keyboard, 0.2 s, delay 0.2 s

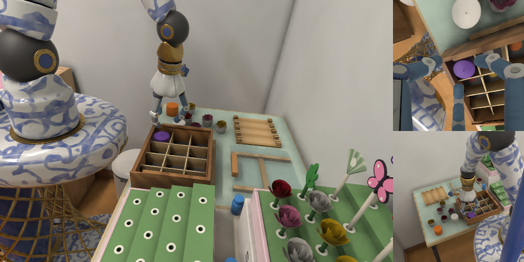R -66 351 594, -8 99 9, 55 12 -83, 54, tips 0 -35 147, 30 17 147, -30 18 147. Base. Camera 1247, 4 55 83, 100 -8 0

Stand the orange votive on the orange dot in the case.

> d3 r1 w47 k2 e6 l1 z4
